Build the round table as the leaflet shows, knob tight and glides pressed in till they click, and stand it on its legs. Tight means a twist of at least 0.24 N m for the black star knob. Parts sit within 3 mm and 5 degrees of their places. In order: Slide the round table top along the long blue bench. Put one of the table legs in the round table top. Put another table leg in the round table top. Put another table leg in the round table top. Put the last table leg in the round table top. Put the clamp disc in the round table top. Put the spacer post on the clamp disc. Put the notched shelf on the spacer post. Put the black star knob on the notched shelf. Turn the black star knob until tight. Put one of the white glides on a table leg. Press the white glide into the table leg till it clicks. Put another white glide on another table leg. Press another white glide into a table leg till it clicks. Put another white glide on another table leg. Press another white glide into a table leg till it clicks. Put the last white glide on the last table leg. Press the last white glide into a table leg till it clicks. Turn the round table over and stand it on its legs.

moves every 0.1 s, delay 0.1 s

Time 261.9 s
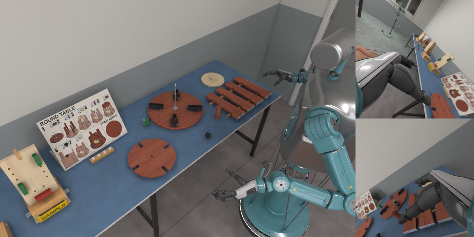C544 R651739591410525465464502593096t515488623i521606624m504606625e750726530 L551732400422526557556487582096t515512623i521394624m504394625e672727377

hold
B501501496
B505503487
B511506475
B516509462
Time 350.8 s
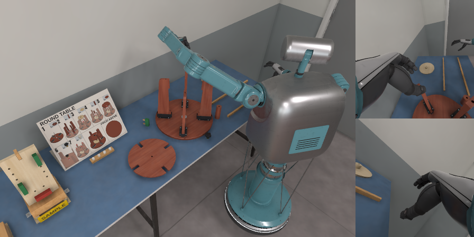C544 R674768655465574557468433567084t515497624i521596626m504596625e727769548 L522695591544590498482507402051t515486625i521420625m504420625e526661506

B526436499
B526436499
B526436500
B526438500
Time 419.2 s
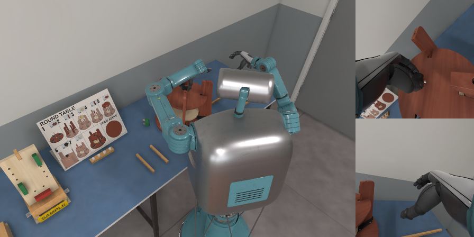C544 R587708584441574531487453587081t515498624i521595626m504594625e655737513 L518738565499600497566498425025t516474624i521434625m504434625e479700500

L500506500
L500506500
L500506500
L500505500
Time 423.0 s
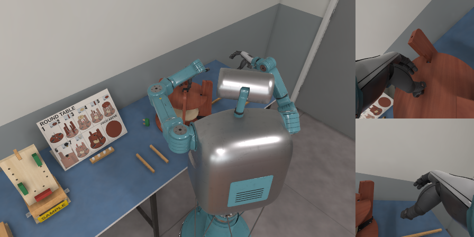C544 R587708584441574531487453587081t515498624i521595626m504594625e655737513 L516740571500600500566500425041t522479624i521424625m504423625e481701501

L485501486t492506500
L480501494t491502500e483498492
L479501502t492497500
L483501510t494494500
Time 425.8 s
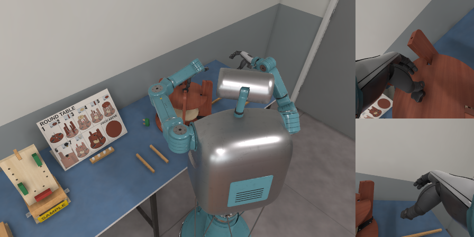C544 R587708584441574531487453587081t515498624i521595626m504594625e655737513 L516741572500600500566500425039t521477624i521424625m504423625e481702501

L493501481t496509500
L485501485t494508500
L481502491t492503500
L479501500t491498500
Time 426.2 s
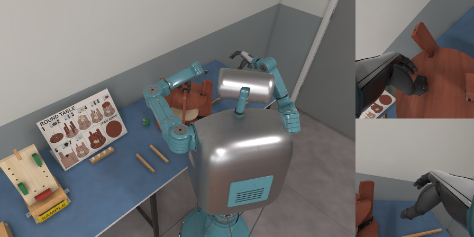C544 R587708584441574531487453587081t515498624i521595626m504594625e655737513 L513741566500600500566500425051t520490625i521424625m504423625e476701499

L482501508t493494500
L488501515t496492500
L495501518t500491500
L504500518t502492500
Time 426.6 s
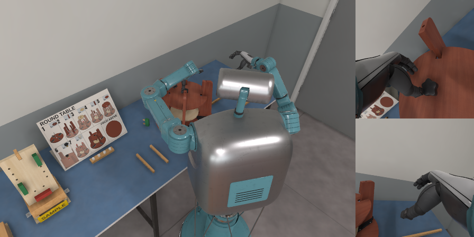C544 R587708584441574531486453587081t515498624i521595626m504594625e655737513 L507742570500600500566500425049t509488624i521424625m504423625e473702497

L511500515t505493500
L518500508t506496500
L521501501t507500500
L520501492t506504500
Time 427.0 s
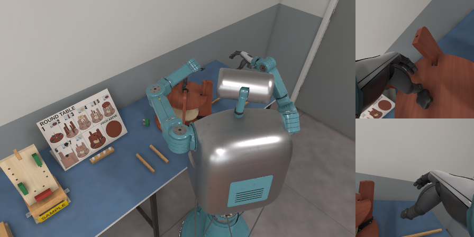C544 R587708584441575531487453587081t515498624i521595626m504594625e655737513 L511741575500600500566500425037t512476624i521424625m504423625e480701500

L515502486t505508501
L507502481t501510501e492500497
L499502479t498511501
L490501482t495509501
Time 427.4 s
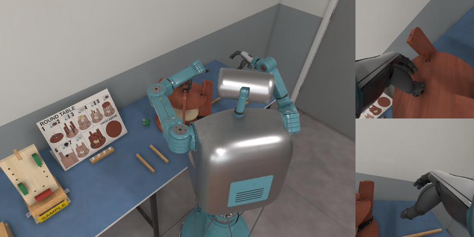C544 R587708584441574531487453587081t515498624i521595626m504594625e655737513 L516741570500600500566500425041t522480624i521424625m504423625e481702501

L483502487t492507500
L480501495t491502500
L480501501t492497499
L482501498t495493500
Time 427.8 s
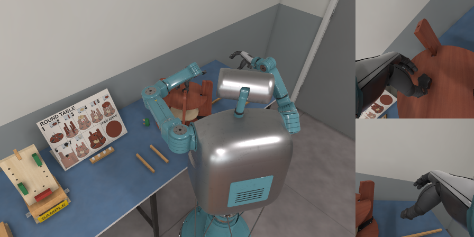C544 R587708584441574531487453587081t515498624i521595626m504594625e655737513 L510742566500600500566500425054t515492624i521424625m504423625e474702498

L487500492t498491500
L503500488t501493500
L519500489t502497500
L528502498t503499500
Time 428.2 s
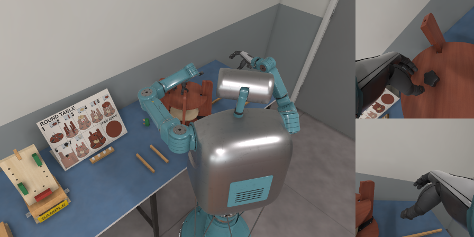C544 R587708584441574531486453587081t515498624i521595626m504594625e655737513 L510742563500600500566500425045t513484624i521424625m504423625e471703496

L527503506e522497511
L517502506
hold
hold
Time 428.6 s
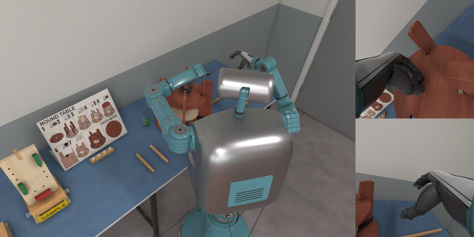C544 R587708584441574531487453587081t515498624i521595626m504594625e655737513 L517742564500600500566500425045t515483624i521424625m504423625e477702499

hold
hold
L500500501500486500500
L500500501500471500500e526490510
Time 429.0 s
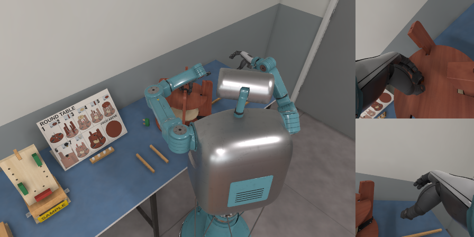C544 R587708584441574531487453587081t515498624i521595626m504594625e655737513 L517742564500600500568500426045t515483624i521424625m504423625e477702499

L501501500500464500500e532481511
L500499500500466500500e530479508
L499499499500479500500
L499499500500492501500
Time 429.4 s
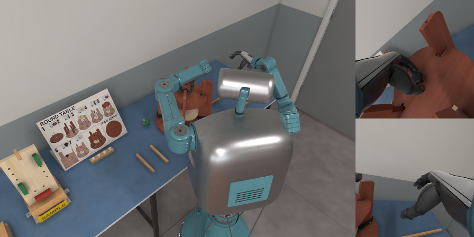C544 R587708584441574531487453587081t515498624i521595626m504594625e655737513 L517742565501600500594499465045t515483624i521424625m504423625e489696503

hold
Lt500497500i500502500m500502500
Lt500495500i500504500m500504500
Li500504500m500504500
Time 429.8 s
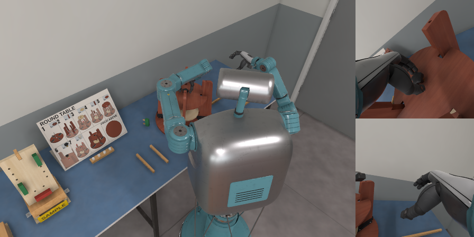C544 R587708584441574531487453587081t515498624i521595626m504594625e655737513 L517742565500600500595500468041t515481624i521425625m504425625e491696503

Lt500496500i500504500m500504500
Lt500496500i500504500m500504500
Lt500496500i500504500m500504500
Lt500496500i500504500m500504500
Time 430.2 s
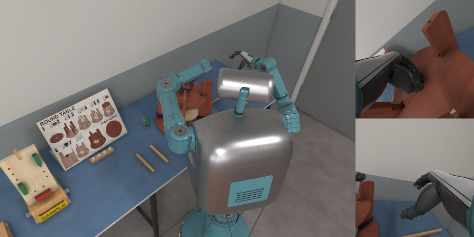C544 R587708584441574531487453587081t515498624i521595626m504594625e655737513 L517742565500600500595500468031t515476624i521431625m505431625e491696503

Lt500496500i500504500m500504500
Lt500501500i500499500m500504500
Lm500501500
Lt501488497i499507498m500502499
Lt502478494i499514497m500505498
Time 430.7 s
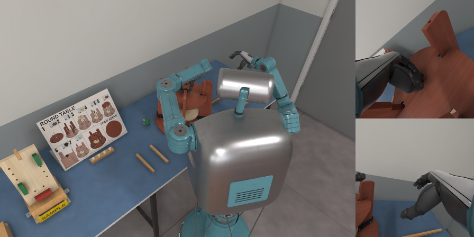C544 R587708584441574531487453587081t515498624i521595626m504594625e655737513 L517742565500600500595500468027t515475624i521432625m504434625e491696503

L501500500500503500500t501480495i500512497e498496499
L500500500500519500500t501479494i500513497m500507498e481488494
L500500500500537499500i499514496
L500500500500546499500t502476492i499516495m500508497e457493485
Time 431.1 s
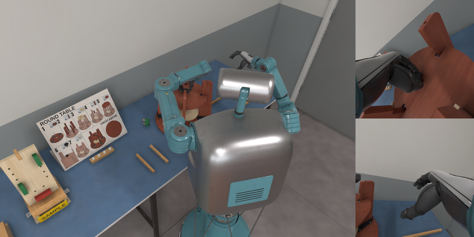C544 R587708584441574531487453587081t515498624i521595626m504594625e655737513 L517742565500600500587500452024t515473624i522433625m504434625e488693503

L500500499500548500500t502473490i499518494m500509496
L501500499500549500500t502471489i499519493
L501500499500549499500
L500500499500548499500
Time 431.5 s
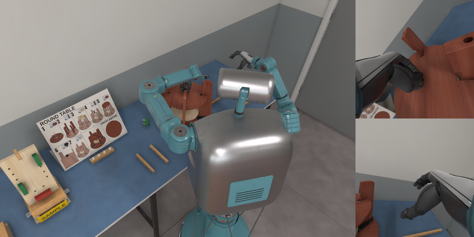C544 R587708584441574531486453587081t515498624i521595626m504594625e655737513 L517742564500600500528500404023t517472624i520433625m503435624e467693494

L501500499500548500500t500472490i500520493
L501500499500549500500
L501500499500549499500
L501500499500548499500t497473490m502509497
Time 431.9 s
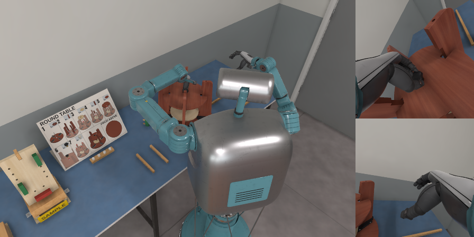C544 R587708584441574531486453587081t515498624i521595626m504594625e655737513 L517742564500600500469500405023t519471624i521432625m503435624e460696489

L502500499500546500500
L503500498500531500500t493474490e506506504
L503500497500514499500
L503500497t490473490i500521493m501507497
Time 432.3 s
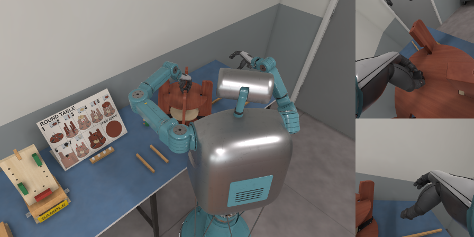C544 R587708584441575531487453587081t515498624i521595626m504594625e655737513 L517742565501600501426501433022t522471624i521432625m503436625e460700489

hold
hold
L500500500500500500500t489473490
Lt488473489m502508497
hold
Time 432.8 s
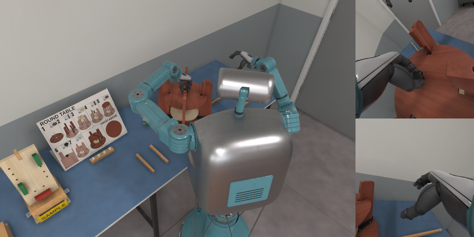C544 R587708584441574531487453587081t515498624i521595626m504594625e655737513 L517742565501600501426502432022t522471624i522432625m503436625e460700489

hold
Lt495483494i499514496m501505498
Lt497496499i500503499m500501499
Lt500501500i500499500m500499500
L501500499t499501500i500499500m500498500
Lt499502500i500498500m500498500
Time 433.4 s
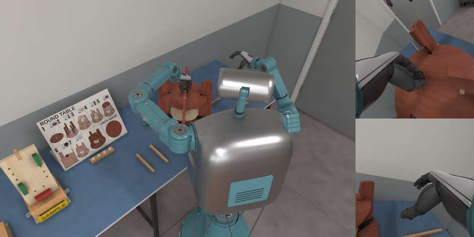C544 R587708584441574531487453587081t515498624i521595626m504594625e655737513 L516742565501600501426501432026t523473624i522430625m503435625e460700489

Lt498502500i500498500m500497500
Lt497507500i500494500m500492500
Lt495510500i500493500m501488500
Lt495507500i500496500m501489500
Lt496503500m501496500
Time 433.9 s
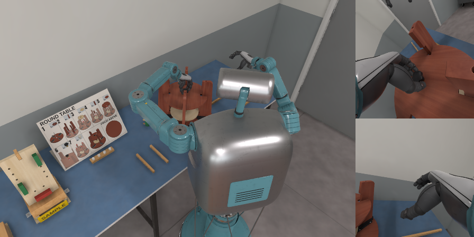C544 R587708584441574531487453587081t515498624i521595626m504594625e655737513 L517742564501600501426501433039t520480624i522425625m503426625e460700489

L499496500t497494500i499505500m500505500
L500483498499501501500t498488500i499510500m500511500
L497470494499498501500i500511500m500511500
L486464485500491500500t499497500i500506500m500504500
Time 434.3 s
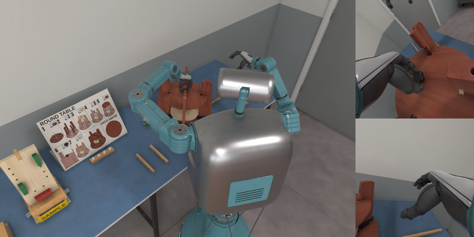C544 R587708584441574531487453587081t515498624i521595626m504594625e655737513 L517740564501600500426501433034t516477624i521428626m504427625e460699489

L474466476500484499500t500498500i500503500m500504500
L468470468500481498500t500498499i500503499m500501500e468483466
L466475464499481498500t500501500i500501500m500500501e469485462
L464482462499482499500t500499500i500501500m500500501e470491458
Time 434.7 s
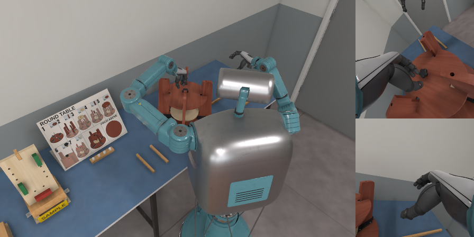C544 R587708584441574531486453587081t515498624i521595626m504594625e655737513 L506724553502600501443502418021t515471624i521436625m504434625e447691475

L461490463499481499500t500493499i500505499m500502499e473495456
L459498465499481499500t500499500i500499500m500502499
L457505467498481499500m500501500
L456512471498481500500t500503501i500497501m500501501
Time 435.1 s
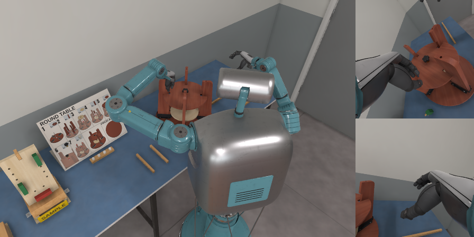C544 R587708584441574531487453587081t515498624i521595626m504594625e655737512 L492721540503600501464502407016t515468623i521438625m504435625e439690461

L456517474498481500500
L456520476499480500500
L456523477499480500500
L456525478498481500500
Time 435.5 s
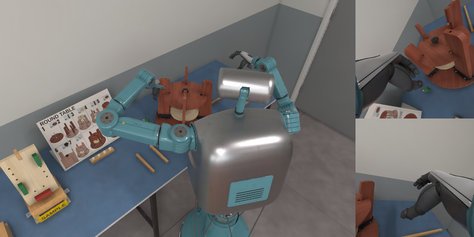C544 R587708584441574531487453587081t515498624i521595626m504594625e655737512 L471728527504600501495501400021t515471624i521435626m504436626e432695438

L456526479498481500500
L456526479498481501500
L456527478499481501500
L456528478499481500500
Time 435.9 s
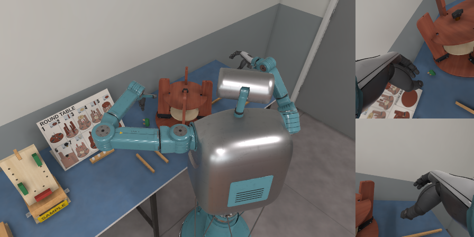C544 R587708584441574531487453587081t515498624i521595626m504594625e655737512 L453739518504600499523498403020t515471624i521435626m504436626e431698424

L457528478499481500500
L457528478499481501500
L457528477499481501500
L458528476499481501500e503503482
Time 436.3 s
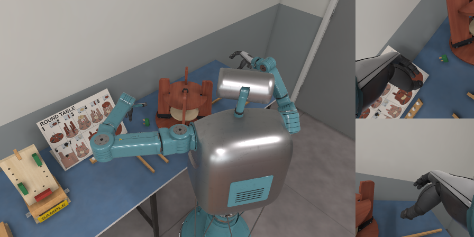C544 R587708584441574531487453587081t515498624i521595626m504594625e655737512 L437750510504600499546497411020t515471624i521435626m504436626e432699416

L458528475499481501500e503504484
L458528475500481501500e503503486
L459526475500481501500e502500489
L460527473500481501500e501501492
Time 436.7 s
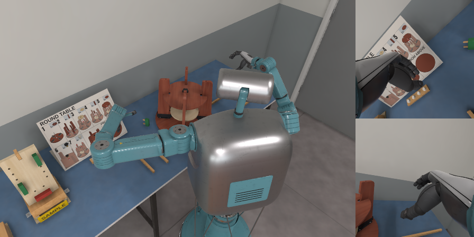C544 R587708584441574531487453587081t515498624i521595626m504594625e655737513 L417763498503600499571497429020t515471624i521435626m504436626e434700408

L460527473500482501500
L460528473500482502500
L460528472500482502500
L462528473500482502500
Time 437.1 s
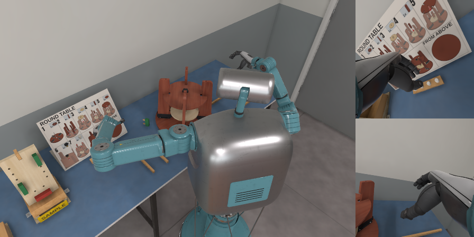C544 R587708584441574531487453587081t515498624i521595626m504594625e655737513 L402773488502600500585498448020t515471624i521435626m504436626e435700407

L467529475500484502500
L479534483500489501500
L489533492500494501500
L496520497
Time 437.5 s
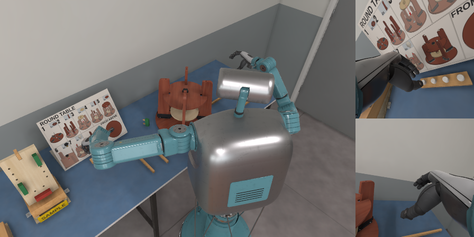C544 R587708584441574531487453587081t515498624i521595626m504594625e655737513 L388788478501600500595499468020t515471624i521435626m504436626e433701412

hold
hold
hold
hold
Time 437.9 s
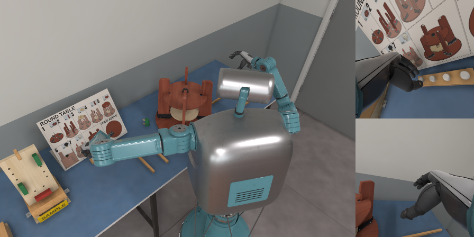C544 R587708584441574531487453587081t515498624i521595626m504594625e655737513 L388791478500600500595500469020t515471624i521435626m504436626e433702413

hold
L500506500
L500512500
L500514500
L500511500
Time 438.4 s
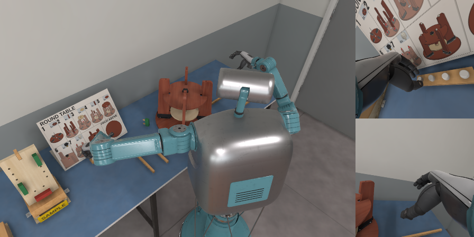C544 R587708584441574531487453587081t515498624i521595626m504594625e655737513 L388794478500600500595500469020t515471624i521435626m504436626e433702415

L500507500
hold
Lm500499500
Lt500499500i500504500m500502501
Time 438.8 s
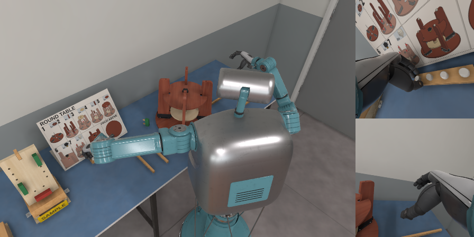C544 R587708584441574531487453587081t515498624i521595626m504594625e655737513 L388796478500600500595501469020t515471625i521435626m504436625e432703416

Li500506500m500504501
Li500507500
Li500502499m500505500
Lm500505500
Lm500505500
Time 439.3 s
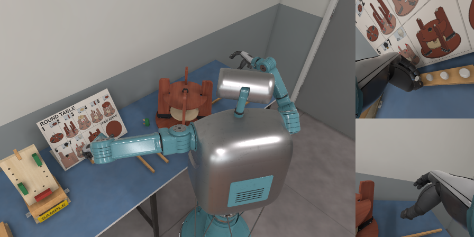C544 R587708584441574531487453587081t515498624i521595626m504594625e655737513 L387796478499600500595501469017t515472625i521439626m504441625e432703416

Lm500504501
Li500501500m500504501
Lt501494499i500504499m500499500
Lt501488497i499507498m500500499
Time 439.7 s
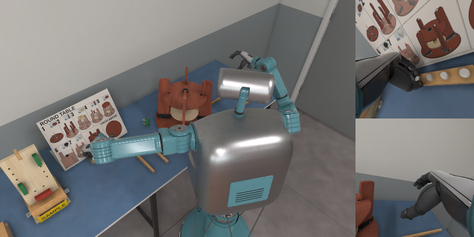C544 R587708584441574531487453587081t515498624i521595626m504594625e655737513 L387795478499600500595501469014t515472625i521439626m504446625e432703416

Lt502484496i499509497m500502498
hold
hold
L501501500
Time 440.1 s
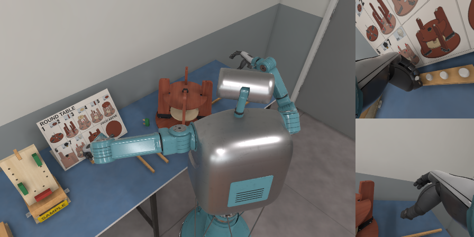C544 R587708584441574531487453587081t515498624i521595626m504594625e655737513 L388796478500600500595500469013t514470625i521438626m504446624e432703416

L500500500
L500495500
L501488501
L503477507500501500500
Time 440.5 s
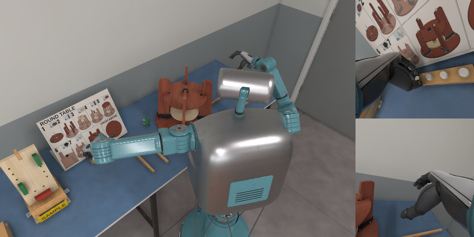C544 R587708584441574531487453587081t515498624i521595626m504594625e655737513 L388795478500600500595500469013t513469625i521437626m504446624e432703416

L507472516500502499500i500509497m500503499
L513473530500503499500
L519477542500504499500t501489497
L523479548499506499500
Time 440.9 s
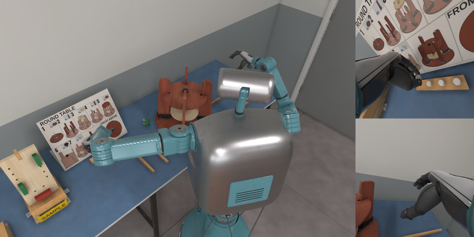C544 R587708584441574531487453587081t515498624i521595626m504594625e655737513 L391785484501600500594500467006t515465624i522440625m504448623e433701414

L524478547499506500500
L526476544500505500500
L527473542500505499500i499510497m501501500
L529471540500506499500e499495526
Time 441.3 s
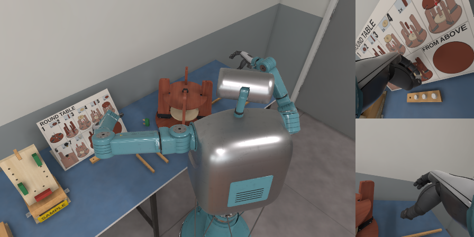C544 R587708584441574531487453587081t515498624i521595626m504594625e655737513 L401776504501600500591499460006t514465624i522440625m504448623e431702425

L530470538500506499500
L532468535500505500500t502491497i499509497m500501500
L533468533499505500500t502493498i499507498m499500500
L534467532499505499500
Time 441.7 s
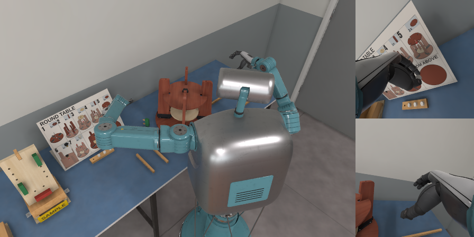C544 R587708584441574531487453587081t515498624i521595626m504594625e655737512 L413763520502600499588498452006t514465624i522441625m505448624e431700436

L534467531500505499500
L535467529500505500500
L535466528500506500500e508485530
L536465527500506500500
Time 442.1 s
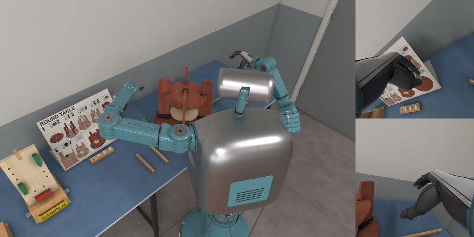C544 R587708584441574531487453587081t515498624i521595626m504594625e655737512 L430747534502600499584497445006t514465624i522440626m504448624e434695450

L537465526500505500500
L538466525500505500500
L538466525500505500500t503491497i499510497m501501500
L539466524500505500500
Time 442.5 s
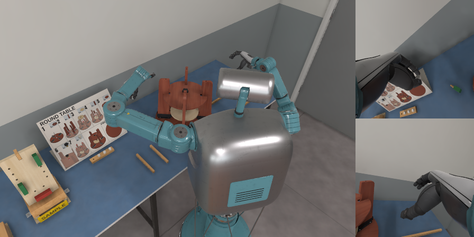C544 R587708584441574531487453587081t515498624i521595626m504594625e655737513 L445733545502600498579497439006t514465624i522440626m504448624e440689463

L540466523501505501500e520480529
L542468522501505501500
L543469522501505500500
L544472522501505500500
